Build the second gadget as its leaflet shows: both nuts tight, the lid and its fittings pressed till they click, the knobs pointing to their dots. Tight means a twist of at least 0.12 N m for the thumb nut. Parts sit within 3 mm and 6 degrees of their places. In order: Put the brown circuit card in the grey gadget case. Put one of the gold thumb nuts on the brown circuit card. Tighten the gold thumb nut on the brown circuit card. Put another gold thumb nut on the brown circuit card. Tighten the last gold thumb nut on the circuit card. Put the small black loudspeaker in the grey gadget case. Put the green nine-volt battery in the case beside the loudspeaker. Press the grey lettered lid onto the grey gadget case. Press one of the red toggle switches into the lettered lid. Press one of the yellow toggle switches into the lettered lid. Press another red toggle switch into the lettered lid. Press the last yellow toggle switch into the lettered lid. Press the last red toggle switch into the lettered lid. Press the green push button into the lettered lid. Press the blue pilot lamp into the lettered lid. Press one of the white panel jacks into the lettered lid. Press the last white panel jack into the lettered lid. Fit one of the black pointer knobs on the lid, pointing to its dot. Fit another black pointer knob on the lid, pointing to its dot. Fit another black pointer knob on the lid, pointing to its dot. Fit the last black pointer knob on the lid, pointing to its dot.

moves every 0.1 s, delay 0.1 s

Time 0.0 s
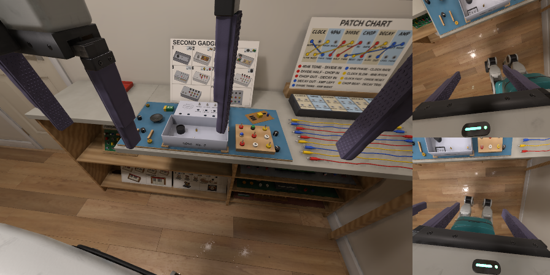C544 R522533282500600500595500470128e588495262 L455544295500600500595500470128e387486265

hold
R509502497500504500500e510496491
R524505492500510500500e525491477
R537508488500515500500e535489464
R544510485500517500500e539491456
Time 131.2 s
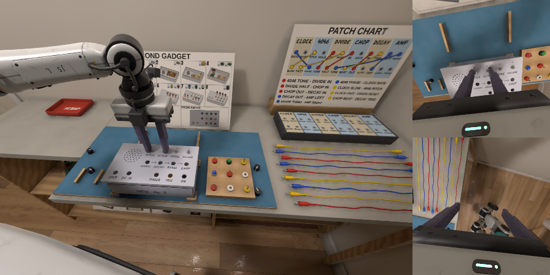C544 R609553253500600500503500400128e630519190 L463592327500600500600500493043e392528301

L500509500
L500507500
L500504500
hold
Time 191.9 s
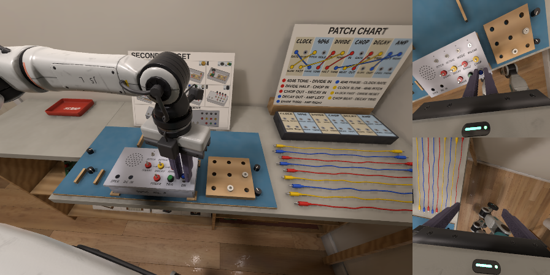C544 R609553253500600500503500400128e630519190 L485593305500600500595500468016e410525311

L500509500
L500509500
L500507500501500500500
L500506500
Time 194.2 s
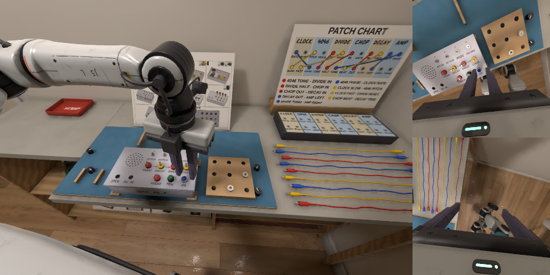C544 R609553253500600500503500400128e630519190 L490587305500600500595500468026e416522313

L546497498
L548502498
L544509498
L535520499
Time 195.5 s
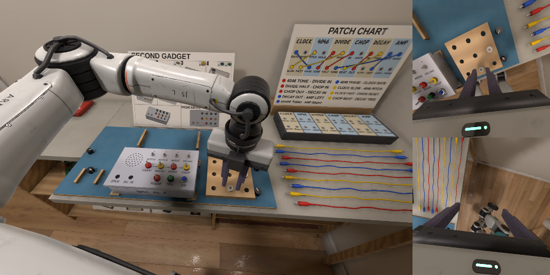C544 R609553253500600500503500400128e630519190 L517600304500600500595500468026e444527318

hold
L499508501
L499515501
L500514501
L501509500
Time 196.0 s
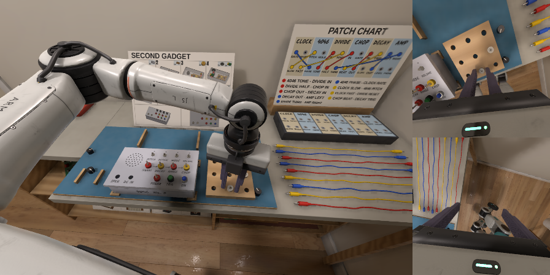C544 R609553253500600500503500400128e630519190 L517605304500600500595500468026e444529318

hold
L500501500
hold
hold
L500500500500500500474
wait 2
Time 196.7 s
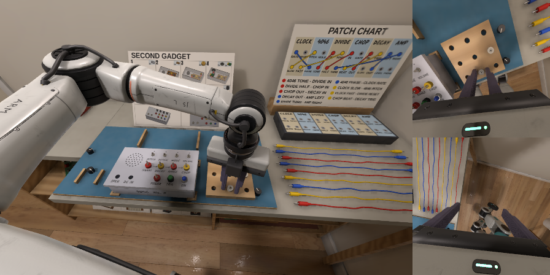C544 R609553253500600500503500400128e630519190 L517606304500600500595500468026e444530318

hold
hold
hold
L500496500
L500487500
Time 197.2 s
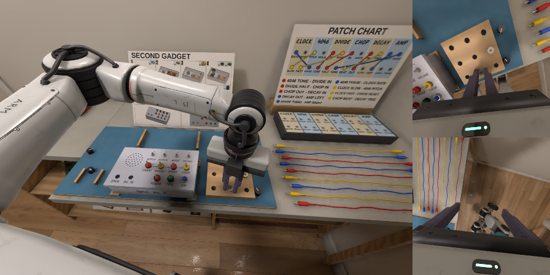C544 R609553253500600500503500400128e630519190 L517606304500600500595500468016e444530318

L499475500e498483498
L497465500
L489459501
L477459501
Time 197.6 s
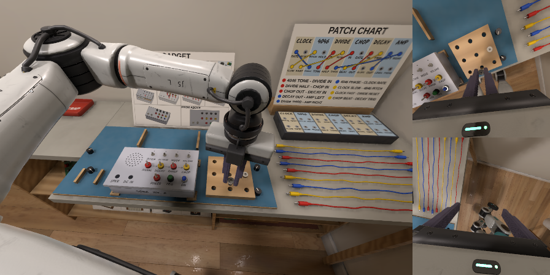C544 R609553253500600500503500400128e630519190 L515591304500600501595500468016e441521317

L465468501
L455482502
L449492503
L447498503
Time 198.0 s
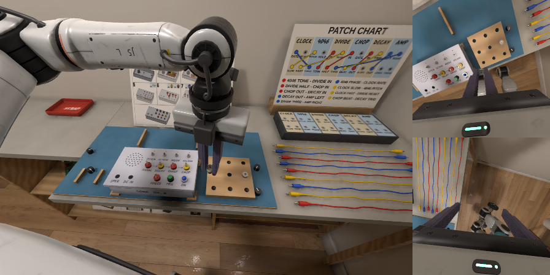C544 R609553253500600500503500400128e630519190 L499582305501600501595499468016e427518315

L446500503e447505482
L446501502e447506477
L446501502e449510473
L447501503e452511469
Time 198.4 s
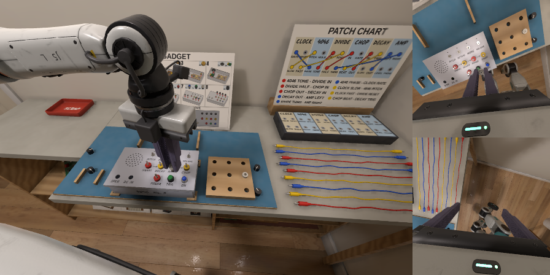C544 R609553253500600500503500400128e630520190 L473582306501600501595499468016e398523304

L447501503
L447501502
L455508502
L470520502
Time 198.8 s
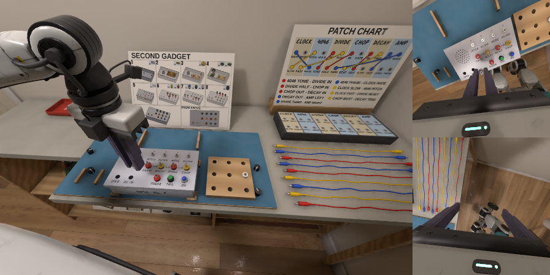C544 R609553253500600500503500400128e630520190 L453582307501600500595499468016e382527291

L484523502
L494515501
L499505500
hold
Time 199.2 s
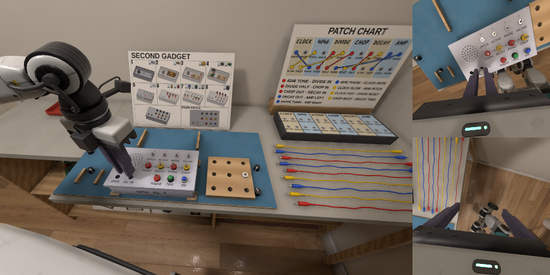C544 R609553253500600500503500400128e630520190 L447590307500600500595500468016e376532283

hold
hold
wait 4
L500505500
L501509500
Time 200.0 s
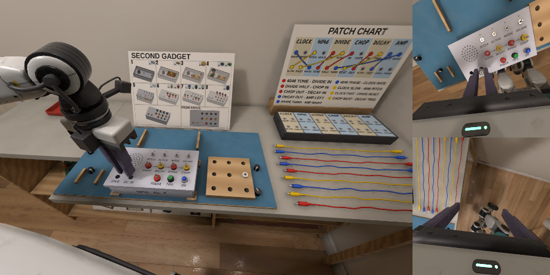C544 R609553253500600500503500400128e630520190 L447590307500600500595500468016e376532283

L500509500
L500508500
L500509500
L500509500
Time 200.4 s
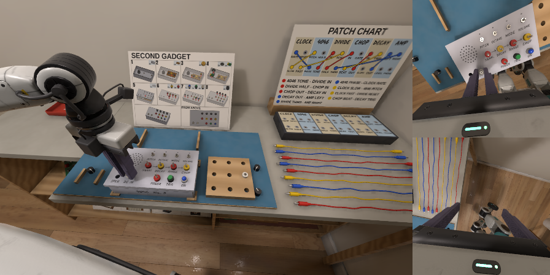C544 R609553253500600500503500400128e630520190 L447594307500600500595500468016e376533283

L500509500
L500510500
L500508500
hold
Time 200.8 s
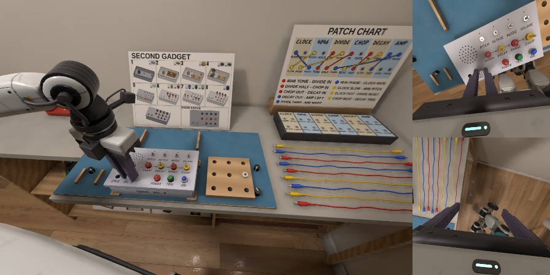C544 R609553253500600500503500400128e630520190 L447596307500600501595500468016e376533283

hold
L500502500
L500499500
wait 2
L500499500500500500515
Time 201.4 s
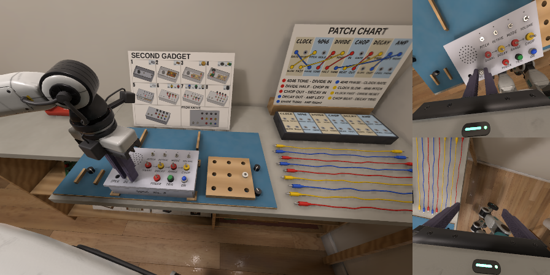C544 R609553253500600500503500400128e630519190 L447596307500600500595500468016e376533283

L500499500500500500510
hold
hold
hold
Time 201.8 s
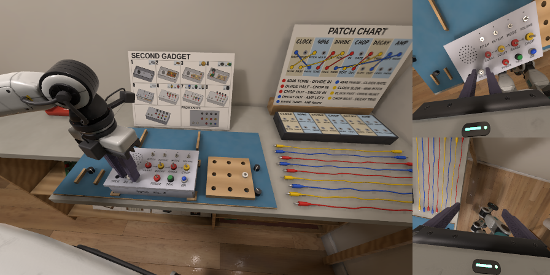C544 R609553253500600500503500400128e630519190 L447596307500600500595500468026e376533283

hold
L500499500
L500495500
L502490500
L510481501
L520476502e515487520
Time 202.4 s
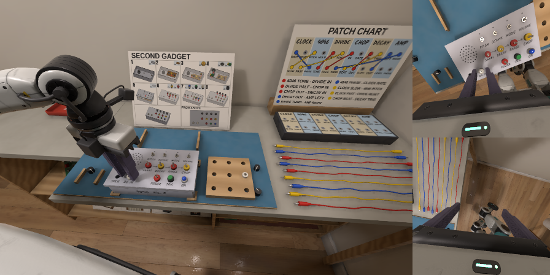C544 R609553253500600500503500400128e630520190 L448592307500600500595500468026e378532285

L535483503e527484532
L547494504e539486540
L552500505e545489540
L552500505e547491535
